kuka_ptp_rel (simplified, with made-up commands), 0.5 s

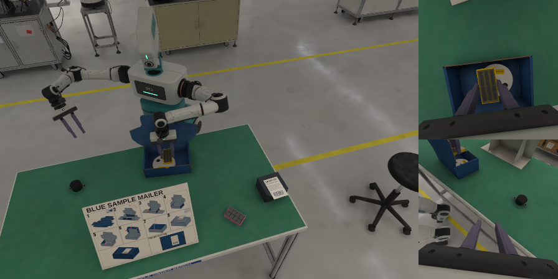R joints 98 66 -83 91 -62 78 -43, 514 -264 144, 19 54 -82, 94 -34 0, 40. L joints 123 51 -115 108 -71 86 83, 431 249 92, 0 1 -100, 52 -85 -1, 49. Torso joints 255. Base. Camera 1193 831 1182, -63 -28 -72, -39 92 -1

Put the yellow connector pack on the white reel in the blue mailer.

R: PTP_REL {A1 -0.01, A2 0.10, A3 0.03, A4 -0.01, A5 0.06, A6 0.02, A7 -0.10}
L: PTP_REL {A1 -4.30, A2 -0.61, A3 -3.78, A4 1.99, A5 -4.28, A6 -6.52, A7 0.87}
L: GRIP(61.9)
